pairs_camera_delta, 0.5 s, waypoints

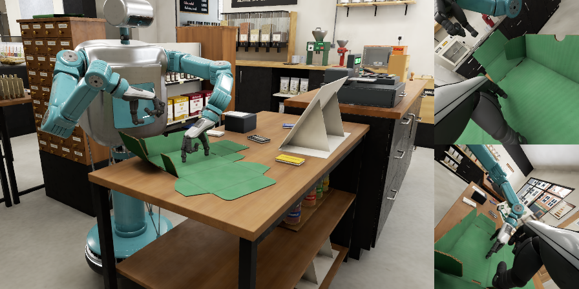R -217 -77 1125, 24 88 40, 87 -38 31, 26, tips 16 19 107, 16 75 108, 6 44 74. L -81 41 1226, -1 96 30, 74 -19 64, 61, tips 13 7 123, 16 -93 127, 6 -44 75. Base. Camera 425, 0 -95 -30

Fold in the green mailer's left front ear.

R: position x=+8 y=-29 z=+14 rotation rx=-4.7 ry=-8.9 rz=+6.2 grip=+28 thumb thumb_x=-3 thumb_y=-21 thumb_z=+18 index index_x=-1 index_y=+19 index_z=+18 middle middle_x=+0 middle_y=+0 middle_z=+0 | L: position x=+20 y=-85 z=+24 rotation rx=-2.3 ry=-6.8 rz=+0.5 grip=+10 thumb thumb_x=+2 thumb_y=+4 thumb_z=+1 index index_x=-1 index_y=-12 index_z=-3 middle middle_x=+0 middle_y=+0 middle_z=+0 | base forward=+0 left=+0 turn_left=+0.0
